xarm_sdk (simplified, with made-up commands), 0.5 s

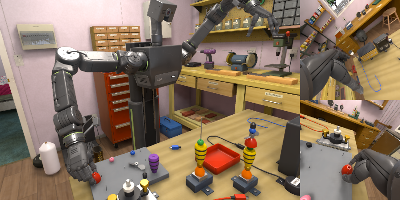R 384 -606 33, 19 29 -94, 84 -54 0, 16, tips 12 19 104, 13 58 105, 6 36 61, -8 34 54, -18 33 49. L 553 133 425, 0 0 -100, -100 0 0, 81, tips 13 10 103, 18 -89 104, 3 -90 105, -11 -90 102, -24 -88 86. Base. Camera 852 -763 419, -72 62 -31, 66 75 -5
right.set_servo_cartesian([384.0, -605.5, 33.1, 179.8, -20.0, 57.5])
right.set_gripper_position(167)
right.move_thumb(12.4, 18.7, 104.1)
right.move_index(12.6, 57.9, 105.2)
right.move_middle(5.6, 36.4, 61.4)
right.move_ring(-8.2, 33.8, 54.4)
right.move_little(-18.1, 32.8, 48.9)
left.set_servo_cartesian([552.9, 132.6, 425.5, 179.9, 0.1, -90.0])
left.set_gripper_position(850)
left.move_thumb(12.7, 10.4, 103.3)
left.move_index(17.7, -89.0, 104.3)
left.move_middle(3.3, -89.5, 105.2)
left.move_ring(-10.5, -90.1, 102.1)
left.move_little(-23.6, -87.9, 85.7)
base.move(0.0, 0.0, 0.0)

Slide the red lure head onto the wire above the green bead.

right.set_servo_cartesian([403.3, -584.5, 80.7, 179.8, -20.0, 58.0])
right.set_gripper_position(1)
right.move_thumb(13.7, 30.4, 101.4)
right.move_index(13.9, 45.8, 102.2)
right.move_middle(5.6, 36.5, 55.9)
right.move_ring(-8.2, 33.7, 50.9)
right.move_little(-17.4, 33.2, 45.2)
left.set_servo_cartesian([553.1, 132.6, 425.4, 179.9, 0.0, -90.0])
base.move(-0.1, -0.1, 0.0)
